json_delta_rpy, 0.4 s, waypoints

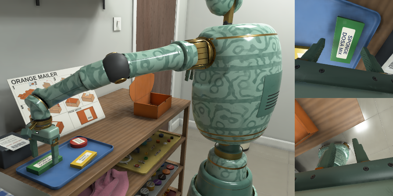R 434 -258 172, 16 0 -99, 3 -100 0, 40. L 346 706 40, 1 0 -100, 94 34 1, 85. Base. Camera -484 1047 535, 66 -68 -30, -71 -70 3

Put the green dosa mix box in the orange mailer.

{"right": {"position": {"x": -0.3, "y": -0.3, "z": 0.1}}, "left": {"position": {"x": 0.7, "y": -0.2, "z": -21.3}, "grip": 0.74}, "base": {"forward": -0.1, "left": 0.1, "turn_left": 0.0}}
